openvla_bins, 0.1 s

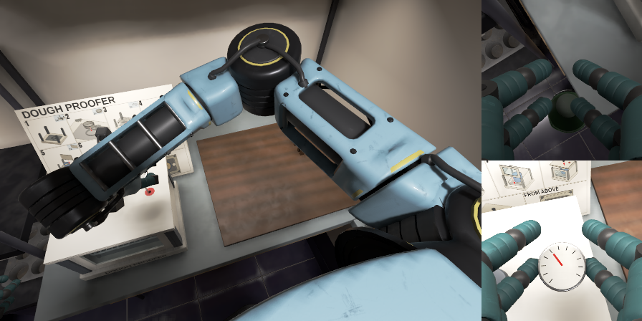R -230 19 499, -6 -15 99, 100 -7 5, 31, tips 18 -24 131, 19 24 131, -19 26 131, -19 -26 131. L -523 287 498, 9 16 98, 97 21 -13, 16, tips 19 16 131, 19 -16 131, -19 -16 131, -19 16 131. Base. Head -32 52. Camera 660, 0 -62 -78

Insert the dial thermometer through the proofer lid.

128 128 128 128 128 128 73 128 128 128 128 128 128 128 128 128 128 128 128 128 128 128 128 128 128 37 128 128 128 128 128 128 128 128 128 128 128 128 128 128 128 128 128
